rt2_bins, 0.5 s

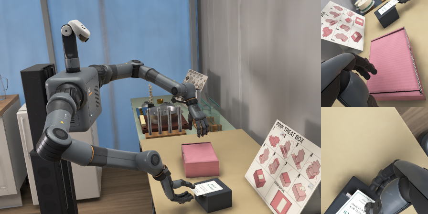R 550 -304 859, 88 37 -30, -28 -12 -95, 23, tips 17 27 124, 25 66 125, 6 67 124, -14 68 121. L 590 197 925, -4 8 -100, -53 84 9, 78, tips 16 1 124, 28 -94 125, 6 -94 125, -17 -94 121. Base. Camera 552 -1528 1562, -8 96 -28, 100 6 -6

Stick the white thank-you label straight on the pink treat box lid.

0 140 133 126 128 128 128 244 128 134 128 127 120 128 128 121 128 129 121 128 128 128 128 128 128 128 46 128 128 128 128 128 128 128 128 128 128 128 128 128 128 128
